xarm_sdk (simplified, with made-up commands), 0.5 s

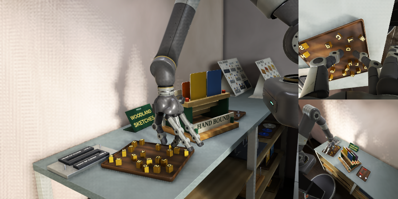R 473 -109 947, -3 2 -100, -84 54 4, 26, tips 0 -26 176, 30 120 161, 0 23 178, -30 125 157. Base. Camera 293 763 1297, 27 -94 -21, -96 -26 -5
arm.set_servo_cartesian([473.0, -109.0, 946.7, 178.0, 0.1, -122.6])
arm.set_gripper_position(142)
arm.move_thumb(0.0, -25.7, 175.8)
arm.move_index(30.3, 119.9, 161.3)
arm.move_middle(0.0, 23.1, 178.1)
arm.move_ring(-30.3, 124.6, 157.0)
base.move(0.0, 0.0, 0.0)

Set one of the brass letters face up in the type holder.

arm.set_servo_cartesian([472.6, -109.2, 938.8, 177.9, 0.0, -122.6])
arm.set_gripper_position(144)
arm.move_thumb(0.0, -25.9, 175.7)
arm.move_index(30.3, 124.5, 156.9)
arm.move_middle(0.0, 23.7, 178.1)
arm.move_ring(-30.3, 125.3, 156.8)
